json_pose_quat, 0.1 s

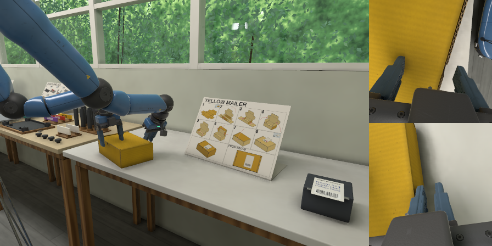R 655 -89 79, 9 57 -82, 98 -21 -4, 16. L 513 -5 87, 11 -2 -99, -97 21 -11, 78. Base. Camera -90 -871 405, 78 59 -23, 61 -79 1
{"right": {"position": [0.655, -0.089, 0.079], "rotation": [0.202, -0.744, -0.597, -0.222], "gripper": 0.016}, "left": {"position": [0.513, -0.005, 0.087], "rotation": [0.036, -0.627, 0.777, -0.044], "gripper": 0.078}, "base": [0.000, 0.000, 0.000]}

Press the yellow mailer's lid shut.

{"right": {"position": [0.656, -0.089, 0.079]}, "left": {"position": [0.513, -0.005, 0.084], "rotation": [0.035, -0.627, 0.777, -0.042]}}
